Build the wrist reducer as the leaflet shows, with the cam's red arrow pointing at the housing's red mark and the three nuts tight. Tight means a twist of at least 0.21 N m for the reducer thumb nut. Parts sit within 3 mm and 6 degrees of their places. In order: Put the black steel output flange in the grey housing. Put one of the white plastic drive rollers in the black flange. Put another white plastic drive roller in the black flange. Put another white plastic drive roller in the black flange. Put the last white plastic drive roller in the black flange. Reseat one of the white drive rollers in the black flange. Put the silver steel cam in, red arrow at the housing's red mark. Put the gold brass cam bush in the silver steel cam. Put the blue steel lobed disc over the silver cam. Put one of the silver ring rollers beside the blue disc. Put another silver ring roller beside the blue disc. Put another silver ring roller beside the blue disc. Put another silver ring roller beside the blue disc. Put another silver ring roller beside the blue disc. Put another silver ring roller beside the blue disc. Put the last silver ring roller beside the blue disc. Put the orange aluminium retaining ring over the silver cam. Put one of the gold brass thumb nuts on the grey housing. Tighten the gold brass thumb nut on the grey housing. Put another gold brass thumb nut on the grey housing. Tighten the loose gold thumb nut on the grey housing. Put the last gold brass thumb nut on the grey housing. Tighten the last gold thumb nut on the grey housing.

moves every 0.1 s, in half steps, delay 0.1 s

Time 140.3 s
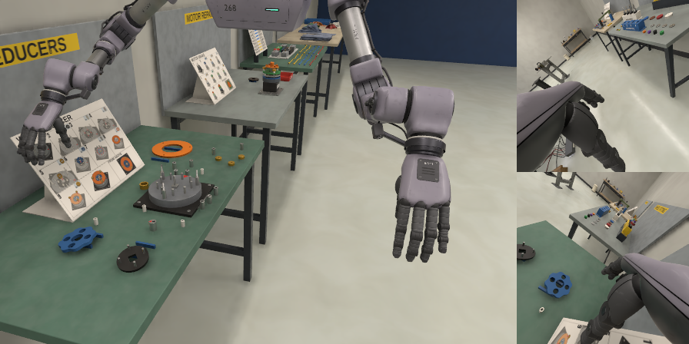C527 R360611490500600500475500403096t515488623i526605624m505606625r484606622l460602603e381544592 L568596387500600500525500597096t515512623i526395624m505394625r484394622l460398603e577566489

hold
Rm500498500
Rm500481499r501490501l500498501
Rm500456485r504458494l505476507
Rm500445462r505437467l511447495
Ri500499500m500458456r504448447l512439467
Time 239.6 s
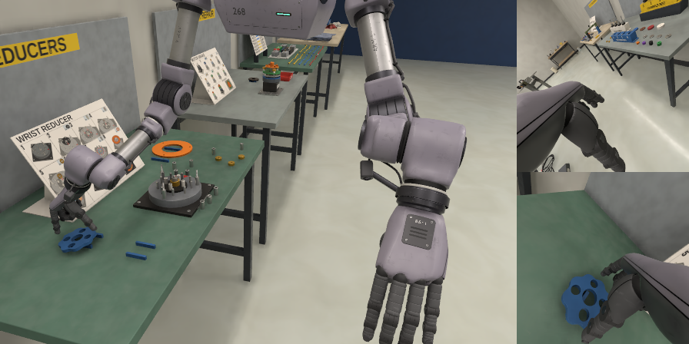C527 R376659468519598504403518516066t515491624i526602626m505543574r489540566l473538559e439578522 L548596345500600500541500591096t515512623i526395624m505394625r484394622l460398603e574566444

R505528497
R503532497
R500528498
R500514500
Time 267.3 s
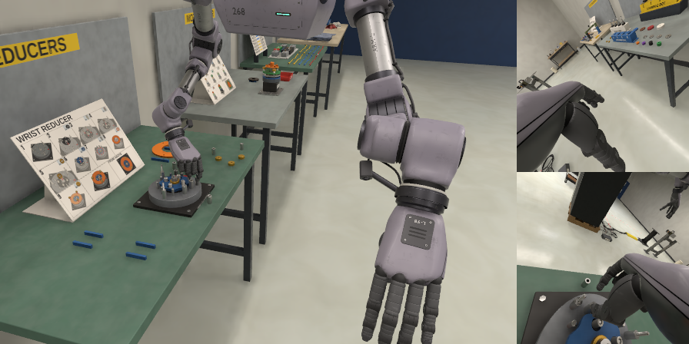C527 R453647528502600500565498424014t515526624i522565626m505544566r488541558l473539553e463552603 L548596346500600500541500591096t515512623i526395624m505394625r484394622l460398603e574566444

R552530466501518504500m500500506r500499506l500499505
R531546477500512502500m500499505r500500505l500500504
R513538491m500499504
R504524501m500500503r500500502
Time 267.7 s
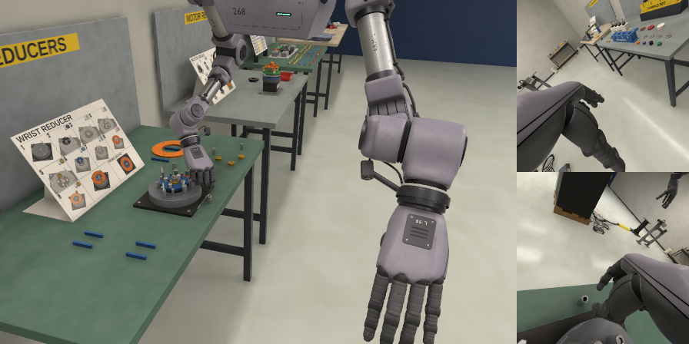C527 R461654523500600500558500418012t515528624i522565626m505544572r489540565l473538559e477557596 L548596345500600500541500591096t515512623i526395624m505394625r484394622l460398603e574566444

R500510500
Rm500500501
hold
hold
R507516506
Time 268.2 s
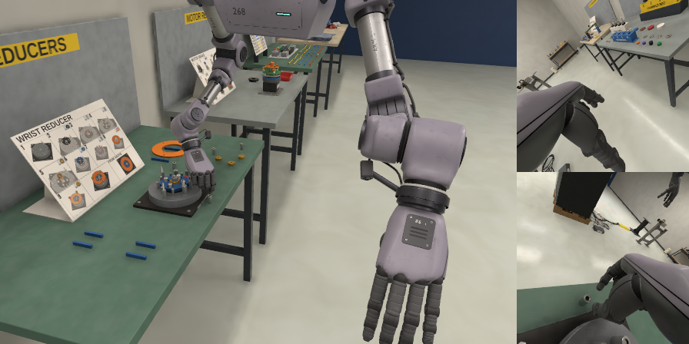C527 R461656523500600500558500418012t515528624i522565626m505543574r489540566l473538559e477558594 L548596345500600500541500591096t515512623i526395624m505394625r484394622l460398603e574566444

R512532511502500500500
R508536508
R503530503
R500518500
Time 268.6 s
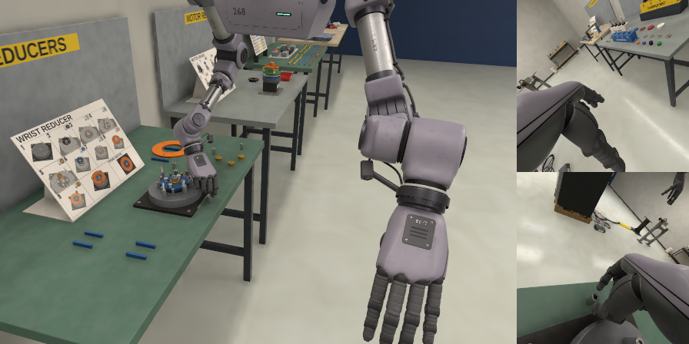C527 R462662524500600501558500418012t515528624i522565626m505543574r489540566l473538559e478560592 L548596345500600500541500591096t515512623i526395624m505394625r484394622l460398603e574566444

hold
hold
Rt500501500i500498500
Rt500504500i499495500
hold
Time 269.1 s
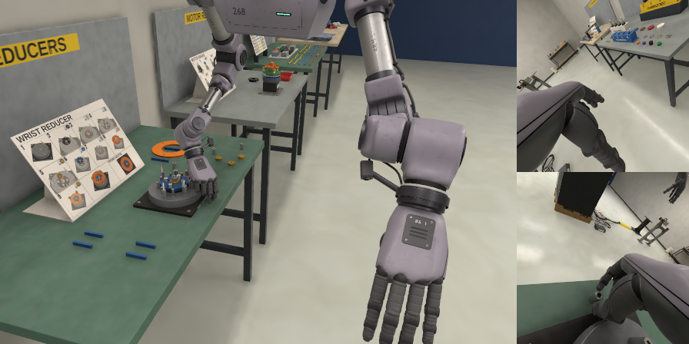C527 R462663524500600501558500418009t515529624i522563626m505543574r489540566l473538559e478560591 L548596345500600500541500591096t515512623i526395624m505394625r484394622l460398603e574566444

Rt500504500i499495500
Rt500504500i499494500
Rt500504500i500496500
Rt501502499i500496498
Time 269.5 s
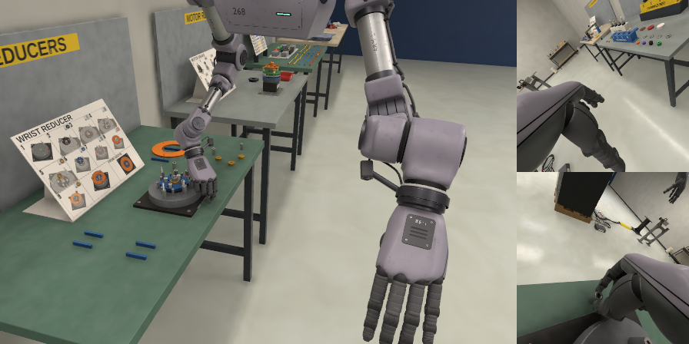C527 R462663524500600501558500418005t515532624i521559626m505543574r489540566l473538559e478560591 L548596345500600500541500591096t515512623i526395624m505394625r484394622l460398603e574566444

Rt501507498i499493497m500500498r500500498l500500498
Rt502511496i499489495m500500497r500500497
Rm500500497l500500497
R500496500t502511497i499489496m500500497r500500497
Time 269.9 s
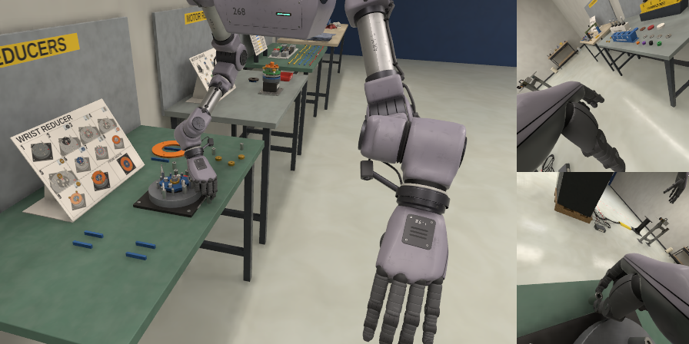C527 R462663524500600501558500418002t514533624i521557625m505543572r489540563l473538557e478560591 L548596345500600500541500591096t515512623i526395624m505394625r484394622l460398603e574566444

R500474500m500500497r500500497l500500498
R494446499m500500497l500500498
R474428496500494500500m500500497r500500497l500500498
R451422492500486500500
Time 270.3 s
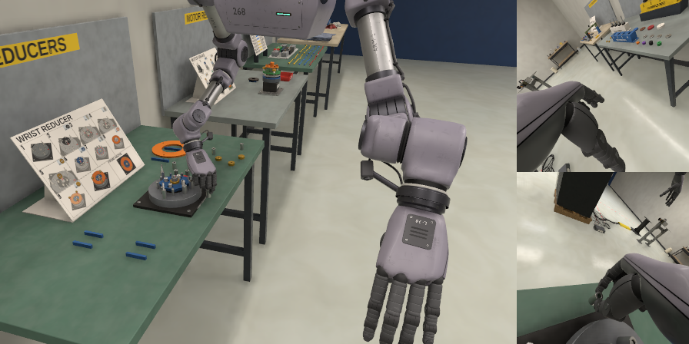C527 R460653524500600501559500419002t514533624i521557625m505544568r489540560l473538555e477556596 L548596345500600500541500591096t515512623i526395624m505394625r484394622l460398603e574566444

R425434486500480500500m500500497r500501497l500501498
R410454482500476500500
R404476478498476500500m500500497r500501498l500501498
R410494482500478500500
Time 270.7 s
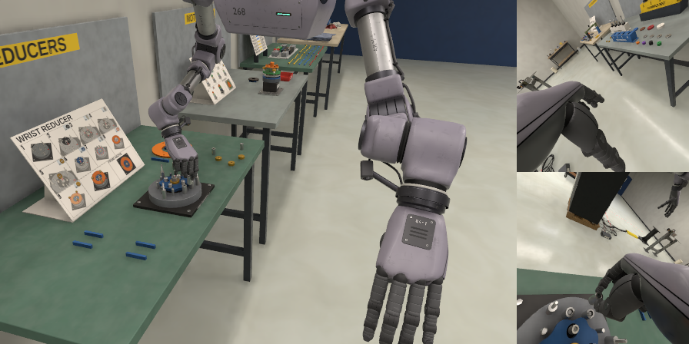C527 R442643520500600500572500430002t514533624i521557625m505544565r488541557l473539553e450555600 L548596345500600500541500591096t515512623i526395624m505394625r484394622l460398603e574566444

R439510489500486500500
R469516492500492500500t503511497m500501499r500501499l500501499
R490514498
hold
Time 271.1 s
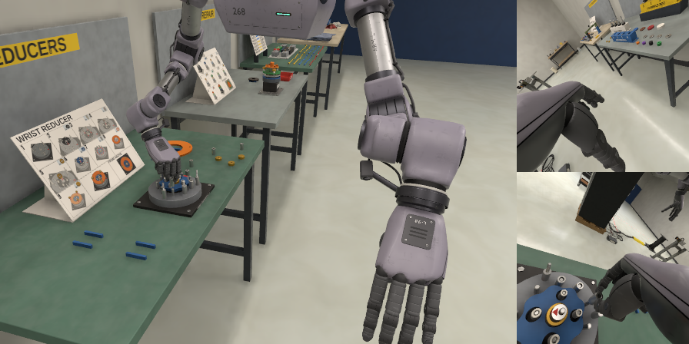C527 R434645518500600500577500436002t514533624i521557625m505544563r488542556l472540551e440556597 L548596345500600500541500591096t515512623i526395624m505394625r484394622l460398603e574566444

hold
hold
R502502500501500496500
R502506500501500494500
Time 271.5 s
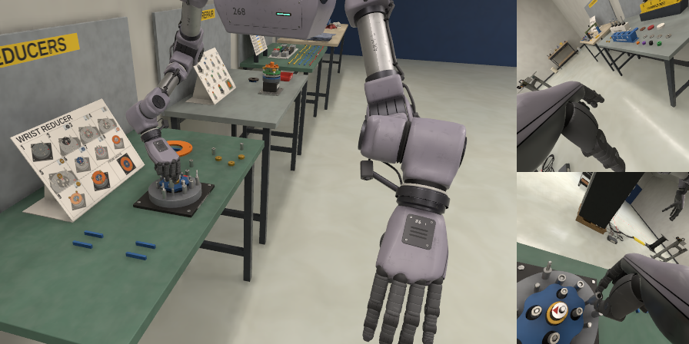C527 R433645519500600500577500436003t514533624i521557625m505545563r488542556l472540551e439557596 L548596345500600500541500591096t515512623i526395624m505394625r484394622l460398603e574566444

R500510500
R500512500498500500500
R501510502488500499500
R501510504482500500500t504510497r500501500
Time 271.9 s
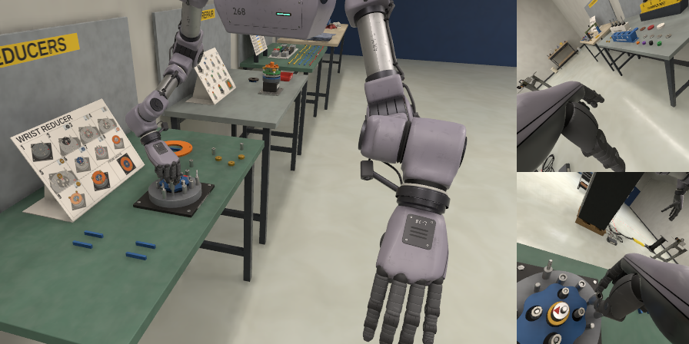C527 R434648518503600497577496436003t514533624i521557625m505545563r488542556l472540551e439557595 L548596345500600500541500591096t515512623i526395624m505394625r484394622l460398603e574566444

R499512504
R500514500500500500500
R501518496510500500500
R501524496516500500500
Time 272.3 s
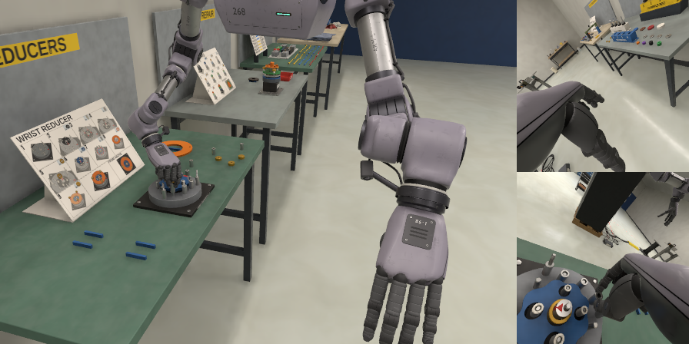C527 R434651519502600495577495436003t515533624i521557625m505545563r488543556l472540551e440559594 L548596345500600500541500591096t515512623i526395624m505394625r484394622l460398603e574566444

R501520496
R500510498504500499500
hold
R500500500
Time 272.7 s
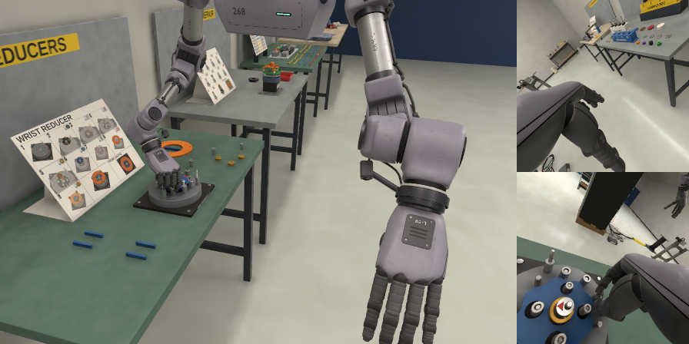C527 R434654518503600501577498436003t515533624i521557625m505545563r488543556l472540551e442562591 L548596345500600500541500591096t515512623i526395624m505394625r484394622l460398603e574566444

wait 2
Rt502506498i500495498
Rt500501500i500499500
Rt500499500i500501500
hold
Rt500499500i500501500
Rt500499500i500501500
Rt500495500i500504500
Rt500496500
Ri501505500m500499503r500499503l500499502
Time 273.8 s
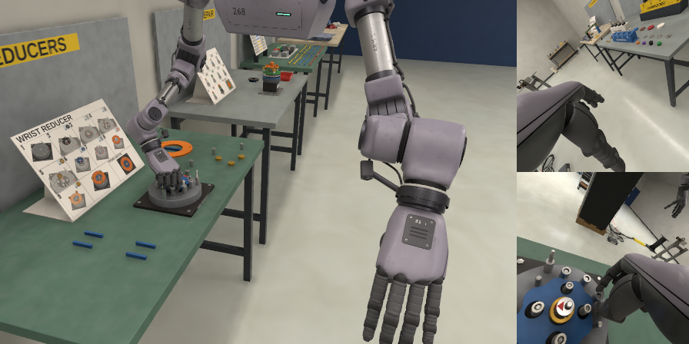C527 R434654518503600501577498436010t514528624i522562626m505545563r488543556l472540551e442562591 L548596345500600500541500591096t515512623i526395624m505394625r484394622l460398603e574566444

Rt501500500m500500506r500498506l501498505
R500488502500498500500m500500506r500497507l501498506
R498464508500496500500m500500506r500498506l500499505
R496452524500488500500m500499505r500499504l500500504
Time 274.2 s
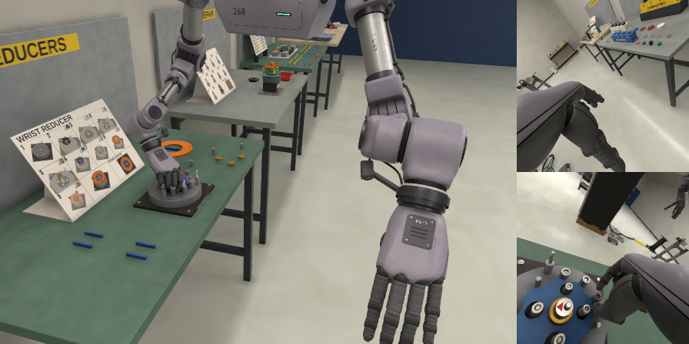C527 R434650519503600501578498437012t515528624i522565626m505544570r489540563l473538557e440560593 L548596345500600500541500591096t515512623i526395624m505394625r484394622l460398603e574566444

R493458546500476502500r500500503l500500502
R492472558500468502500m500500502
R491484562500464500500m500500501
R491492562500464500500
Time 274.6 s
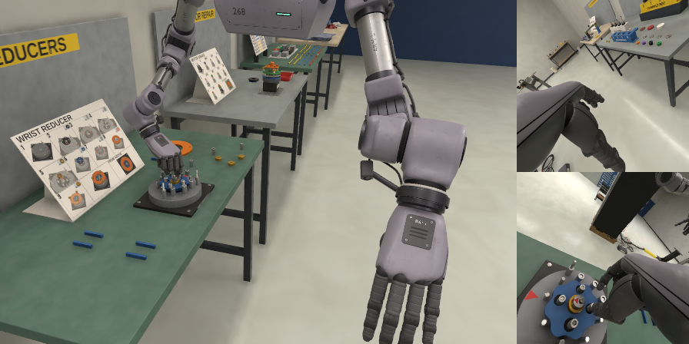C527 R432643530501600501590499456012t515528624i522565626m505543573r489540566l473538559e429549600 L548596345500600500541500591096t515512623i526395624m505394625r484394622l460398603e574566444

R491498562500464500500m500500501
R492502564500464500500
R492506564500464500500
R490508564500464500500
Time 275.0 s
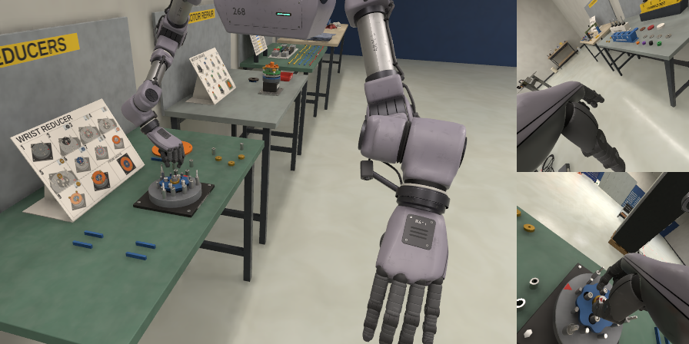C527 R430643544501600500598499482012t515528624i522565626m505543574r489540566l473538559e424542602 L548596345500600500541500591096t515512623i526395624m505394625r484394622l460398603e574566444

R491510562500464500500
R491516562500466500500
R492520564500464500500
R493526560500466502500
